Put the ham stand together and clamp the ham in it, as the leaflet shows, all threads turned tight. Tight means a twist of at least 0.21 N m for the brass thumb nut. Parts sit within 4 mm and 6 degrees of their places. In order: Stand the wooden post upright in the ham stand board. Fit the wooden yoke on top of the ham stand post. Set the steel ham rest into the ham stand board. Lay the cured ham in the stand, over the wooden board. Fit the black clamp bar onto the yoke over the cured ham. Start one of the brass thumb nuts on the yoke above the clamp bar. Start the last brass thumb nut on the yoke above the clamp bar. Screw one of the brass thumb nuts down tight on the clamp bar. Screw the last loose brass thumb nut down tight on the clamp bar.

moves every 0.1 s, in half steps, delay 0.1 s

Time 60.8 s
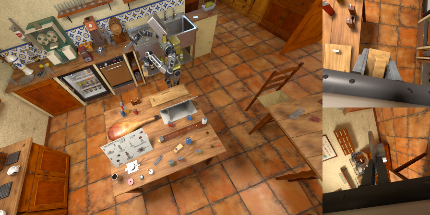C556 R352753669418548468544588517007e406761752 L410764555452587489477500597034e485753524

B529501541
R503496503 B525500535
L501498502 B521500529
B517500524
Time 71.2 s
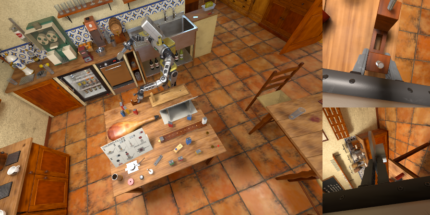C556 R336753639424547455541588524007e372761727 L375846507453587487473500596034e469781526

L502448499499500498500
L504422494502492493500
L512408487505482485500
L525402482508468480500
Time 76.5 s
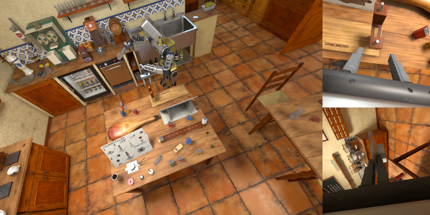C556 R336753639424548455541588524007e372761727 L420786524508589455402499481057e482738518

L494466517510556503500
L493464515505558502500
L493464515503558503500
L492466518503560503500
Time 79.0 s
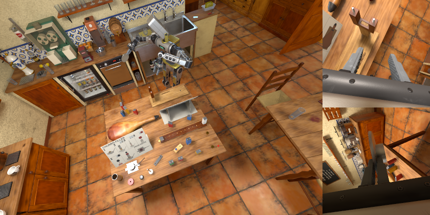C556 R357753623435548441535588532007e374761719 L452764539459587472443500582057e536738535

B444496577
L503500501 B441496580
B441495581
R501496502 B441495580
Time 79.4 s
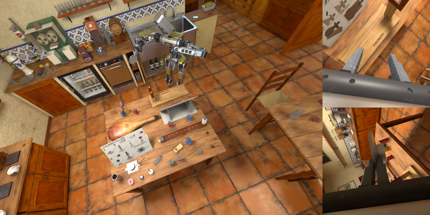C556 R385753612450548427527588539007e379761709 L497764551467587463426500567057e578739567

B443496578
B446496574
B450497569
B455497563
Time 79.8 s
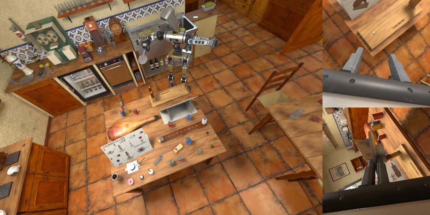C556 R414753607468547418517588544007e387761700 L536764574476587456413500548057e613739608

B460498555
L497500499 B467498546
R498498501 B474499535
B482500525
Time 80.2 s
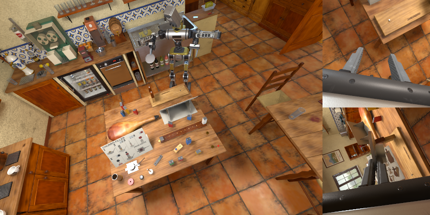C556 R433753608481547414510588546007e393761695 L560763594483587453406500534057e631739642

B490500514
R498498501 L499500496 B500500509
L497500497 B513500516
R499500496 B527501533
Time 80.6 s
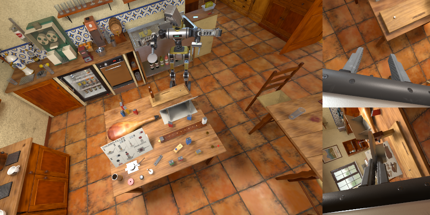C556 R438753606485547413508588546007e395760690 L566763598486587452404500529057e636738652

L503504497 B539502551
R506500493 B546503561
L504502499 B547503562
B542502555
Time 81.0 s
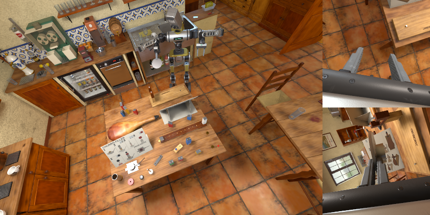C556 R454753579498548412501588548007e397761662 L581764589493587451401500515057e641738653

B532501542
B518501524
hold
R495494508 L498496505
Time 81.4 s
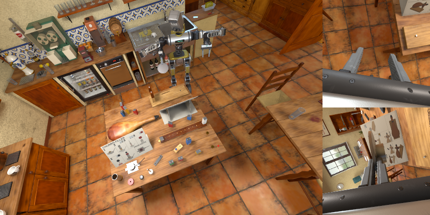C556 R468753560507548412496588548007e404761631 L593764584498587451400500505057e647739655

hold
hold
hold
L500500500
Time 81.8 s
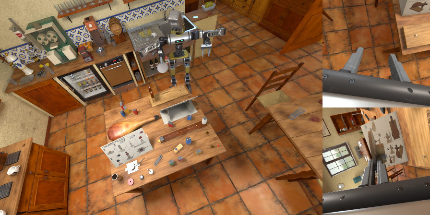C556 R467753561507548412496588547007e403761633 L592763584498587450400500505057e647738655

hold
hold
hold
hold
R504516492499492498500
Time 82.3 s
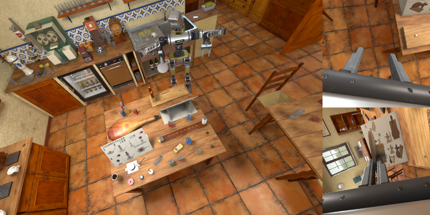C556 R467753561507547412496588547007e403761633 L592763584498587450400500505057e647738654

R509540479501484497500
R513564467503476497500
R520580461503470497500
R523588457502468495500
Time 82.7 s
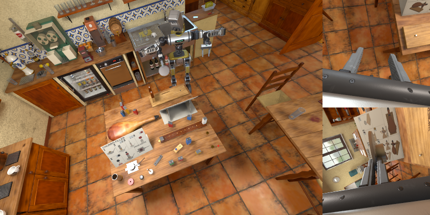C556 R470766555523549416490587548007e401764638 L592763584498587450400500505057e647738654

R524590457504466494500
R527590458504464492500
R530590459501464491500
R533588462498466490500e517528483
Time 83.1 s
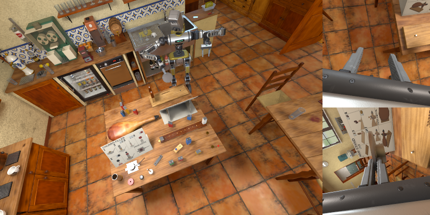C556 R475785545546550427482586547007e402770638 L592763584498587450400500505057e647738654

R536586465498466488500
R542582469494468485500
R546582474492470484500
R554580484485476482500
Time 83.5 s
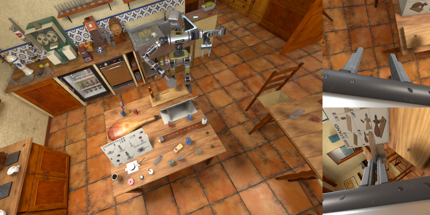C556 R484804538567543439480589540007e409779633 L592763584498587450400500505057e647738654

R559578493480480480500
R563574504475486477500
R564570512469494480500
R562566524466502483500
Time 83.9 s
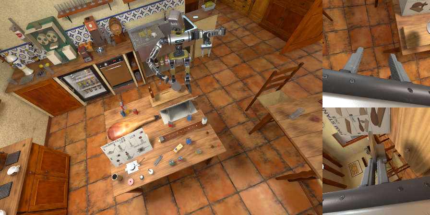C556 R497820538578522441490597522007e423801636 L592763584498587450400500505057e647738654

R555558528464506484500
R542546527470506488500
R531532520478506493500
R516514509488504496500
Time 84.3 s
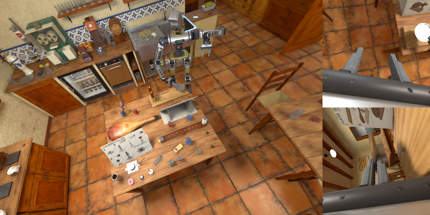C556 R506831543576503435498600502007e442818647 L592763584498587450400500505057e647738654

hold
hold
R501496502497500499500
hold
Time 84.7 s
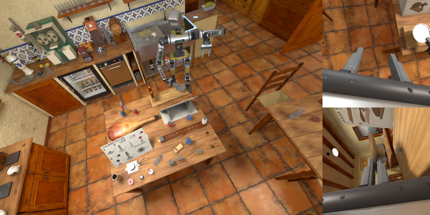C556 R507832544576501435499600501007e444819647 L592763584498587450400500505057e647738654

R502502499500500500500
R503518497503500503500
R501528497503500503500
R502526499
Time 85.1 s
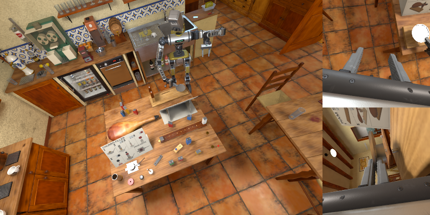C556 R507836543576505435496600503007e444819647 L592763584498587450400500505057e647738654

R502518499
R500516500
R500512500
R500506500
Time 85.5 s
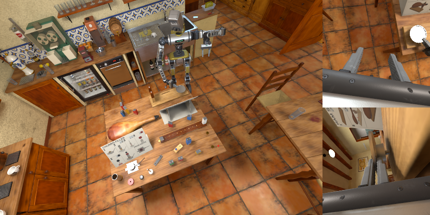C556 R507839543576504435497600503007e447819646 L592763584498587450400500505057e647738654

R501504502500500500500
hold
hold
R500496500
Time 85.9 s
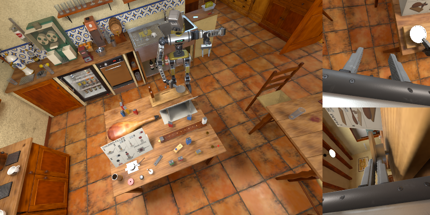C556 R507840543576504435497600503007e447819647 L592763584498587450400500505057e647738654

R500492500
R500496500
R500502500
R500504500
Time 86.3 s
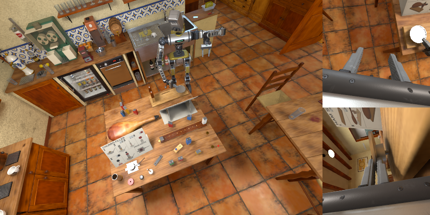C556 R507840543576505435496600503007e446819646 L592763584498587450400500505057e647738654

hold
hold
hold
hold
hold
